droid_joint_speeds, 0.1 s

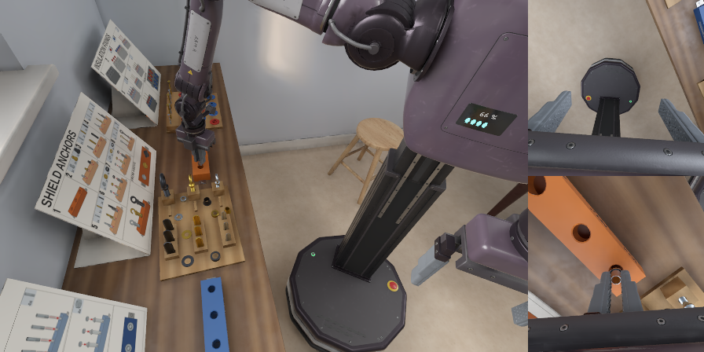R joints -8 105 -87 87 6 17 92, 58 -650 70, 0 0 -100, 0 100 0, 12. L joints 153 -1 -131 115 -27 43 -153, 375 -19 385, 0 0 -100, 0 -100 0, 110. Torso joints 822. Base. Camera 593 -226 730, -63 -22 -75, -39 92 5

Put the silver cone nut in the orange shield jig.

[0.01, -0.05, 0.03, -0.03, -0.04, -0.01, -0.01, 1.00, 0.00, 0.00, 0.00, 0.00, 0.00, 0.00, 0.00, 0.00, 0.000, 0.000, 0.000, 0.00]
